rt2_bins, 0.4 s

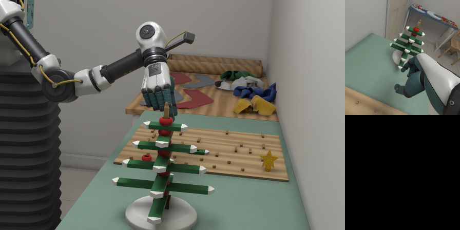R 562 -474 182, 34 -6 -94, -16 -99 0, 24, tips 15 20 124, 15 74 125, 7 44 74, -10 40 66, -21 39 59. Base. Camera 507 -1669 513, 4 96 -27, 100 -3 5

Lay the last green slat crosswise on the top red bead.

0 150 194 97 128 130 128 193 128 128 128 128 128 128 128 128 128 128 128 128 128 128 128 128 128 128
